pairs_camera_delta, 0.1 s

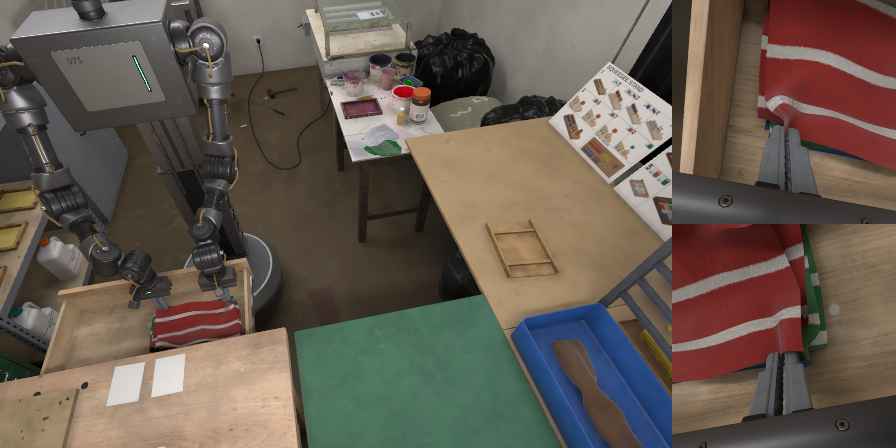R -582 274 1210, 6 72 69, -98 17 -8, 5. L -373 246 1219, 6 72 69, -98 16 -8, 2. Base. Camera 1864, -4 -63 -77

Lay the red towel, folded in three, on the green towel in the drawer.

R: position x=-3 y=+1 z=-1 rotation rx=+0.0 ry=+0.0 rz=+0.1 grip=+13 | L: position x=+3 y=-2 z=+1 grip=+18 | base forward=+0 left=+0 turn_left=+0.0
